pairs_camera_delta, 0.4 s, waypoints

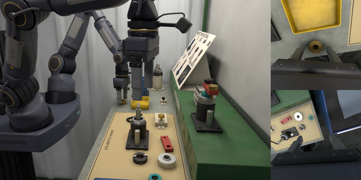R 18 -3 518, 0 95 31, -31 30 -90, 82. L -69 47 1177, -1 95 31, -34 29 -89, 67. Base. Camera 442, 0 -95 -31

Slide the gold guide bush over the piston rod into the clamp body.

R: position x=+0 y=+0 z=+0 | L: position x=+0 y=+2 z=+1 rotation rx=+0.0 ry=+0.5 rz=+0.2 grip=-40 | base forward=+0 left=+0 turn_left=+0.0
